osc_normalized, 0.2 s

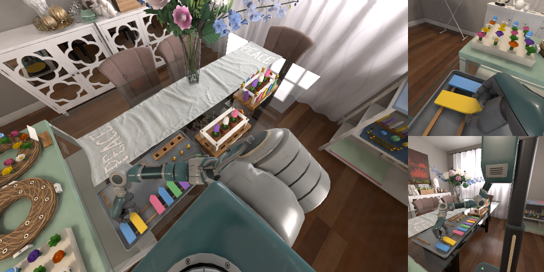R 329 184 33, -45 0 -89, 1 100 0, 19, tips 15 23 124, 15 70 126, 6 44 73, -10 41 65, -22 39 58. Base. Head -46 60. Camera 99 -49 755, 34 -36 -87, -72 -69 0

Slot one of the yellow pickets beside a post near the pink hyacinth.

[-0.032, 0.001, 0.077, -0.002, 0.054, 0.000, 0.65, 0.000, 0.000, 0.000, 0.000, 0.000, 0.000, 0.000, 0.000, 0.000, 0.000, 0.000, 0.000, 0.000, 0.000, 0.000, 0.000, 0.000, 0.000, 0.000, 0.000]
